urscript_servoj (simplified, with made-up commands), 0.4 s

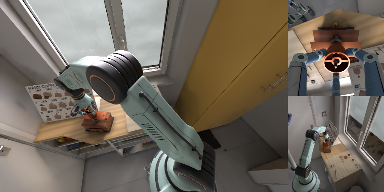R joints -32 38 78 -2 60 6, 495 316 191, -2 1 -100, 89 46 -1, 52, tips 0 -33 146, 30 17 146, -29 17 146. Torso joints 314. Base. Camera 37 173 733, 57 -31 -76, -48 -88 0
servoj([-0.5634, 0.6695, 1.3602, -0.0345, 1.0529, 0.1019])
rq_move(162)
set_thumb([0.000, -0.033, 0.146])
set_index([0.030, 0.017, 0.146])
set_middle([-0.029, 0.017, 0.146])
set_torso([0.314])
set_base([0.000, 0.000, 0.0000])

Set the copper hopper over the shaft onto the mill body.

servoj([-0.5663, 0.6784, 1.3607, -0.0396, 1.0498, 0.1076])
rq_move(188)
set_thumb([0.000, -0.016, 0.140])
set_index([0.010, 0.005, 0.138])
set_middle([-0.010, 0.005, 0.138])
set_base([0.000, 0.000, -0.0001])
